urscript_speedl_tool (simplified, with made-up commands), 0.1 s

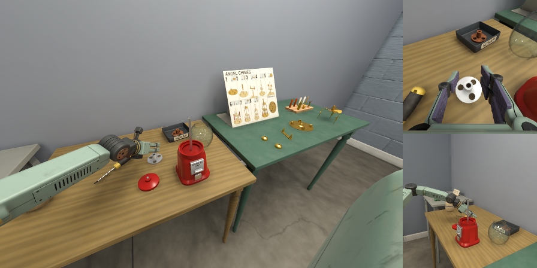R -251 428 533, 13 61 78, 99 0 -16, 46. Base. Camera 521, 0 55 84, 100 0 0

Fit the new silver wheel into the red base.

speedl(in_tool([-0.016, -0.005, -0.003, 0.00, 0.00, 0.00]), a=5)
rq_move(157)
set_base([0.000, 0.000, 0.00])
